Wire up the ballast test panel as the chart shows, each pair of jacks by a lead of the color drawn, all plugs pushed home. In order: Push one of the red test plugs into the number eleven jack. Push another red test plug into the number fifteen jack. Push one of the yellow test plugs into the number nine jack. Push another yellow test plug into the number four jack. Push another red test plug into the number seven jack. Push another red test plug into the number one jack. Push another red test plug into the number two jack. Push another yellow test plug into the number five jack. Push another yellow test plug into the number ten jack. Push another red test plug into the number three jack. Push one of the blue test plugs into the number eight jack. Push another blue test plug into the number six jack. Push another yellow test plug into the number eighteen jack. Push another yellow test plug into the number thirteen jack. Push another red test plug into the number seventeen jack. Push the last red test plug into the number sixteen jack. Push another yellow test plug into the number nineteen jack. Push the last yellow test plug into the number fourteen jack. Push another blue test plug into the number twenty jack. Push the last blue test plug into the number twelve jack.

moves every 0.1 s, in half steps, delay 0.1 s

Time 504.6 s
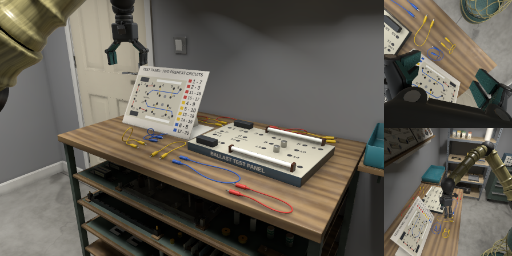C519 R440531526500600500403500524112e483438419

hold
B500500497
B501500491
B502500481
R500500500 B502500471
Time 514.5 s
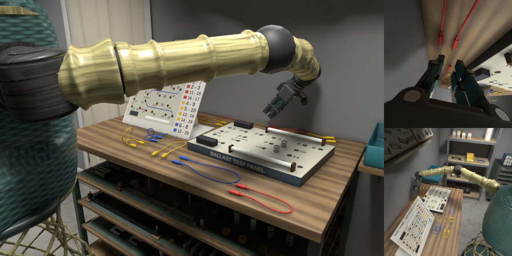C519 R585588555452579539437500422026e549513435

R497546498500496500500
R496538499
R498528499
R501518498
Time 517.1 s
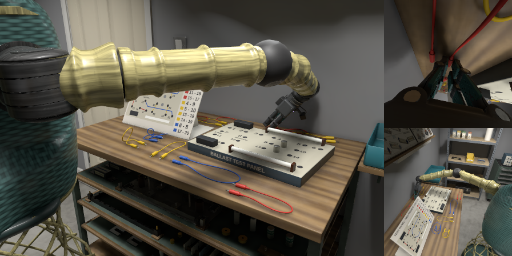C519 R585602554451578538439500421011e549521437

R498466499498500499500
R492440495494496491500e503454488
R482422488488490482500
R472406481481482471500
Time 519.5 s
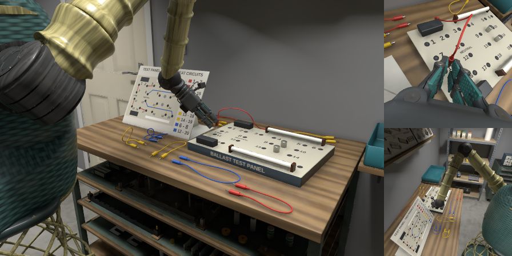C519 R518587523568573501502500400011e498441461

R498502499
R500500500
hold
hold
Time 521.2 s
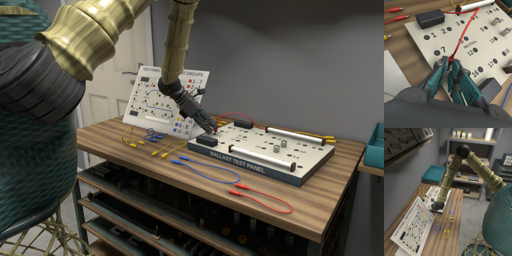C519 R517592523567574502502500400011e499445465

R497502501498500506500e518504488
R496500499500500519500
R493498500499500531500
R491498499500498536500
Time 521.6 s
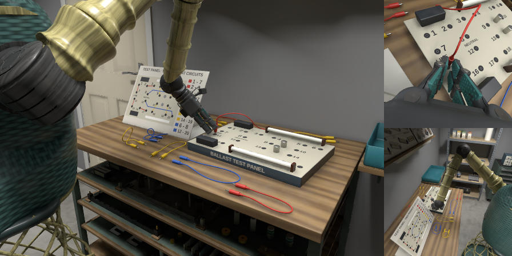C519 R517592523563578501502500400011e502446462

R491498499500498536500
R496496499500500536500
R499496502499500531500
R500496500501500517500
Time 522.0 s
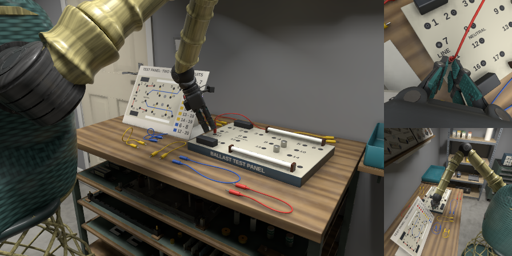C519 R515591523539592501502500400011e514446448

hold
hold
hold
hold
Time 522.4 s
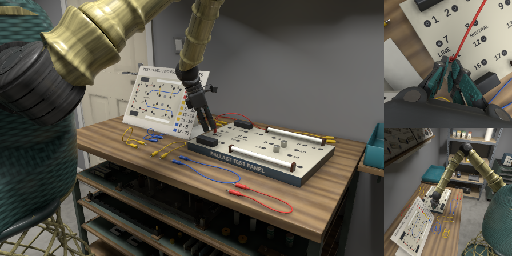C519 R515591523535594501502500400011e518448444

R497504501
R497508501
R496514499499500502500e506512506
R498520499e512518503
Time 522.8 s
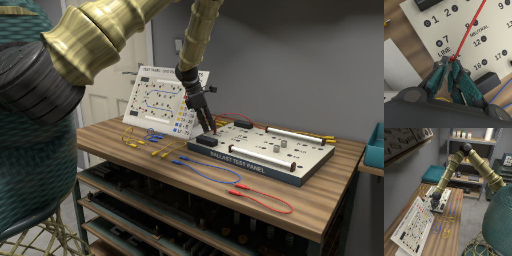C519 R515591523535594501502500400011e518448445

R499524497
R501526498
R498522499
hold
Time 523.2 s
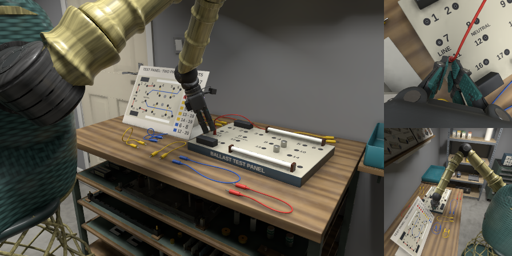C519 R515593523536593501502501400011e518449446

hold
R499508497
R499498497498500506514
R499496497
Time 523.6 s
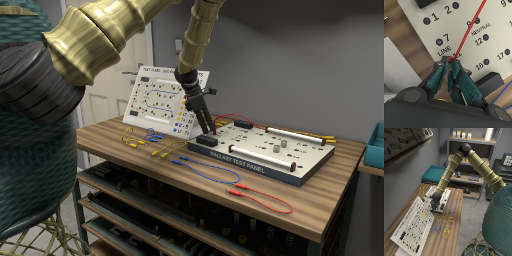C519 R515593523535594501502500400012e518449446

R500496500
hold
R499498502
R493482500
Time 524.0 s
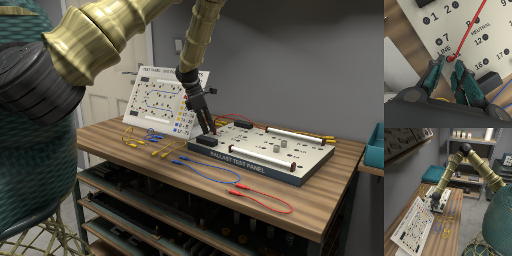C519 R515593523534594501502500400026e519449445

R488460500500502500500e496480481
R485428505501510503500e497470465
R494410513501524510500e501472458
R525418528502540518500e517492459
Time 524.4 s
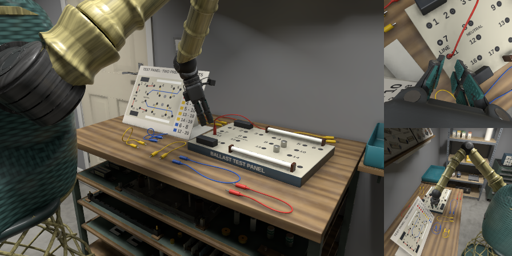C519 R512581523532595499497500400026e518445441

R558442538503550524500e534520470
R585468546506556523500e544542481
R595486545509556523500e545552489
R597492545512556522500e544554491
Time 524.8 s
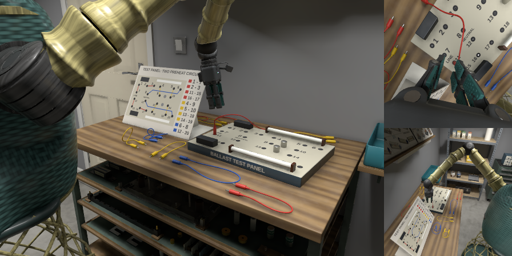C519 R526570532515599494460500408026e524448434

R598492543514556519500e539552492
R600496542515556517500e536552493
R601496540518556517500
R599496539520556513500
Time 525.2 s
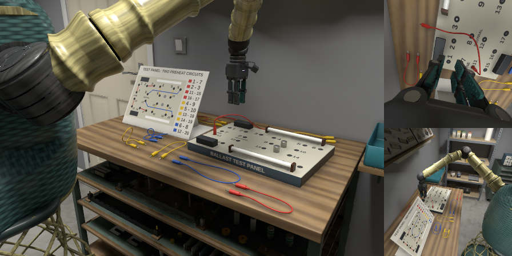C519 R548569541498600501426499433026e533459432

R597498538522556510500
R594508535523556508500
R583522531524554507500e523538491
R557542518521546504500
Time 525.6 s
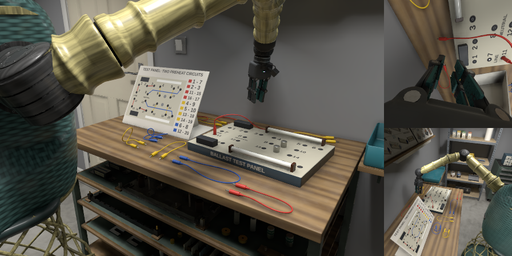C519 R568569549493598518405499470026e538468432

R529552507518536502500
R508544503513524499500
R500528500507514497500
R497514501504506498500
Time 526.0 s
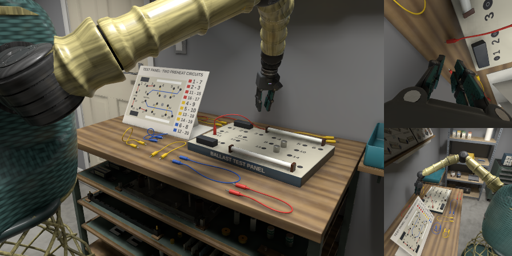C519 R575579551497595530400500493026e541473430

hold
hold
hold
hold
R501508498497514501500
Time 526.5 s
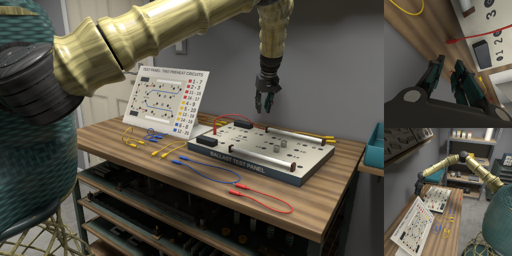C519 R575580551499595531400500495026e541473430

R502518497494530501500
R503528495493542500500
R504532493493548500500e470480545
R505534492492552502500e471486548
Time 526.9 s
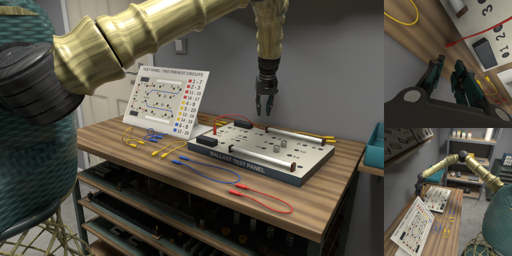C519 R575584550504596528401500514026e537470435

R507536490491554503500
R507538490491552503500
R505538492493550503500
R505540492493542503500
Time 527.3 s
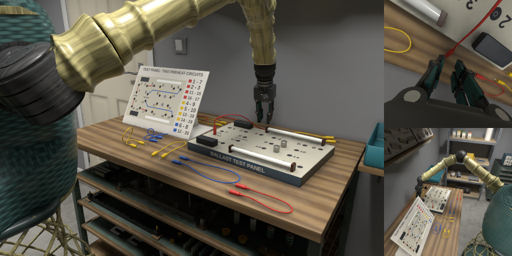C519 R577592548511598518414500551026e531468446

R504542491495532504500
R502540494496520502500
R501530498500508500500
R499520502500502500500
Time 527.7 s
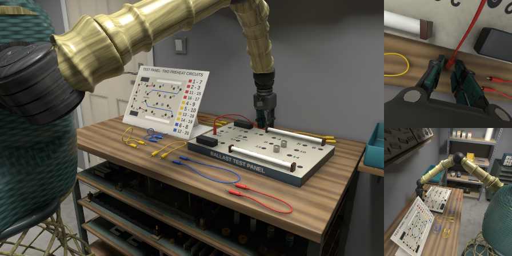C519 R578601546512599512430500571026e528471454

R498514499
hold
R500504500
hold
hold
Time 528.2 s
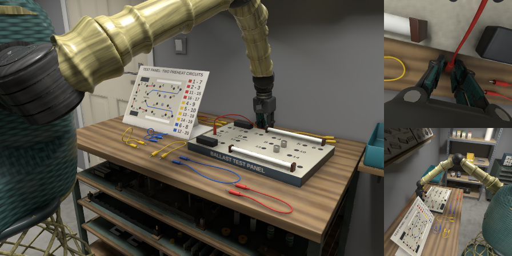C519 R578604546512599512431500572026e528473455

hold
R498486499501502498500
R497470501501504498490e494478491
R497472501500504500474
hold
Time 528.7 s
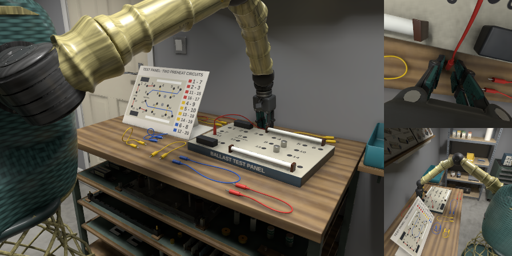C519 R578601546513598512432500573024e527471454

R500500500500500500500
hold
hold
hold
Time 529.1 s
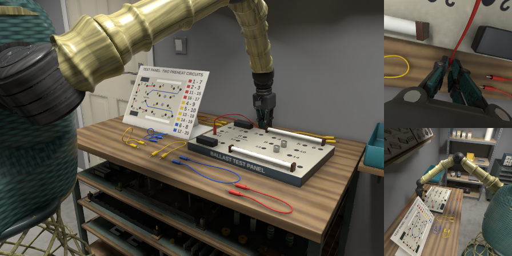C519 R577600546512599512432500574011e527470454

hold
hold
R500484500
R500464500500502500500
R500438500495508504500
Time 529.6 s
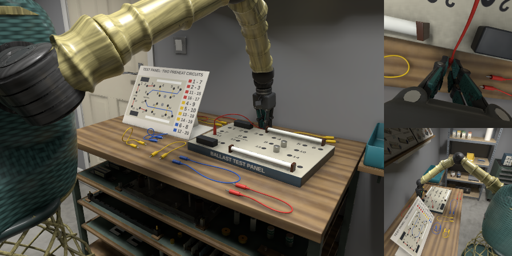C519 R577600546512599512432500574011e527469454

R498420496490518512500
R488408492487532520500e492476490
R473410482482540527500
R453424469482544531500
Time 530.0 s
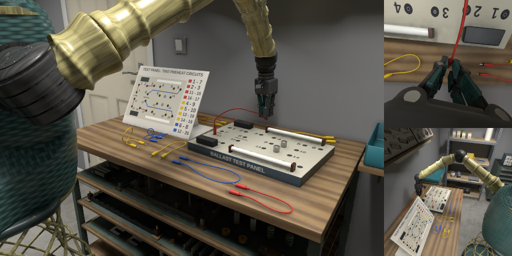C519 R577585546508600506440500580012e525463451

R435442460484546535500
R419470452486546536500
R411488446490546537500e515476452
R405502445495546537500e523480439
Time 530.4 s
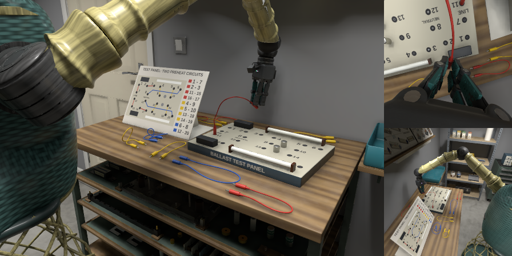C519 R564570537482598496474500596011e523456447

R403506444496546538500e527484429
R403508443499544538500
R403508443504546538500
R400508441506546538500
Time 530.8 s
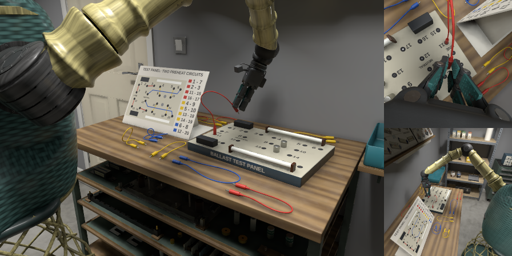C519 R543571525457590504508500600011e528452432

R401510442509544537500
R410526451510540533500e546526394
R424546459510534525500
R453558474508520517500
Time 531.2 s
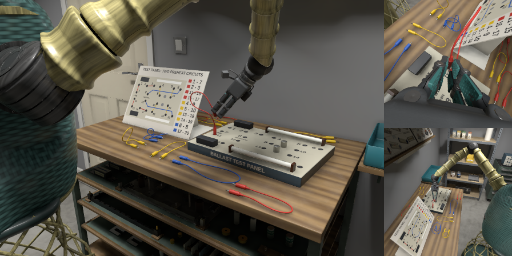C519 R525573515442578523536499593011e536452410

R479560488504508508500
R492546497501502503500
R497530501
R498514499
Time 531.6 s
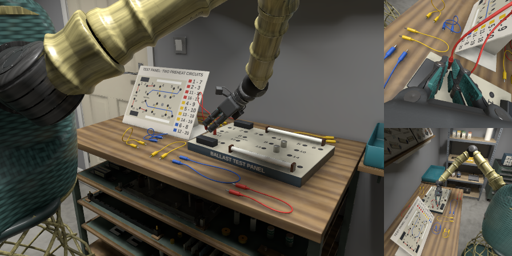C519 R517586510438570534548500588011e542461405

hold
hold
hold
hold
R497502501498500499500
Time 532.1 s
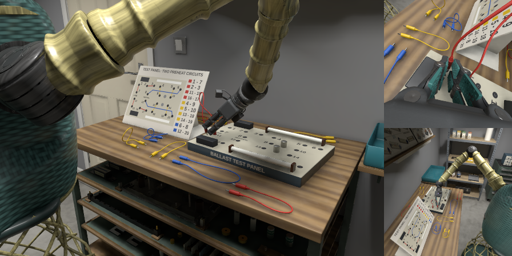C519 R516588510438570534548500588011e543462405

R494506501498500496500
R492508504497500493500
R492508504497500493500
R493508503496500495500
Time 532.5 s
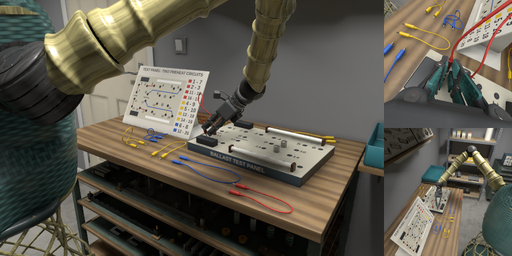C519 R515589511440573533548500588011e541461408

R496508499
R497510501
R500510500
R500508500
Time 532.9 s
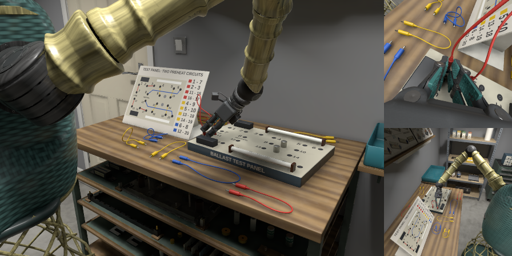C519 R515591511441574532548501588011e541460410

R500508500501500498500
R500510500
hold
R500500500500500500500
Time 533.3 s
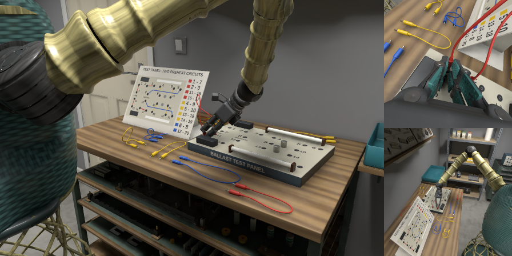C519 R515592511441574533548500588011e541462410

hold
hold
hold
hold
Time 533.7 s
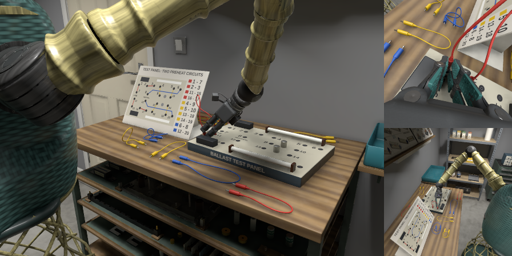C519 R515592511441573533548500588011e541462409

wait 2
R500502500
hold
R502502501496500495500
R503500499492500487500
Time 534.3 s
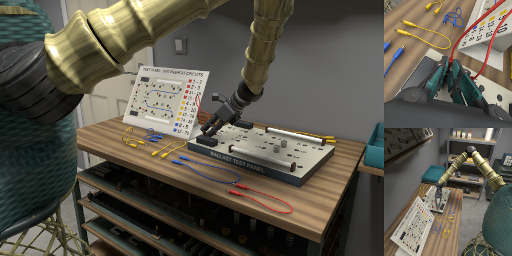C519 R515592511441574533548500588011e541462409

R506500499489500481500
R506502499489500481500
R506502499487500477500
R508502496484500470500
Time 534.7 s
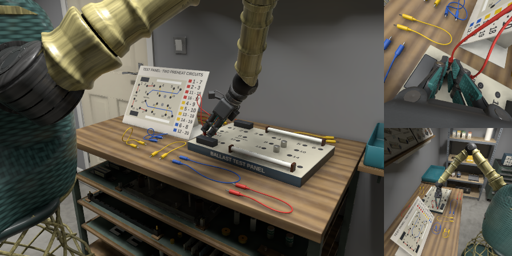C519 R516591511450582527548500588011e535453416

R506502499481500466500
R500502500480500465500
R500502500486500474500
R500506500493500488500
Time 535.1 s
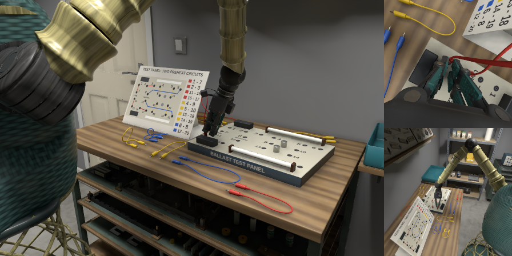C519 R517590510471594516548500588011e517439432

hold
hold
hold
hold
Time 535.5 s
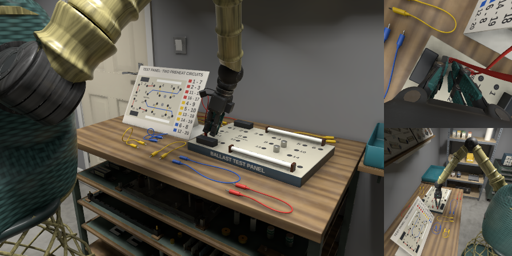C519 R517590510472595515548500588011e513436436

hold
hold
hold
hold
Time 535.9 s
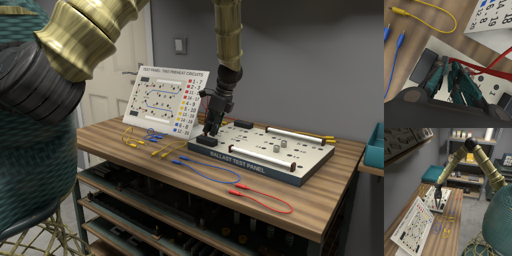C519 R517590510473595515548500588011e513436436

hold
R497510501
R498514499
R498520499
R498528499
R498532499
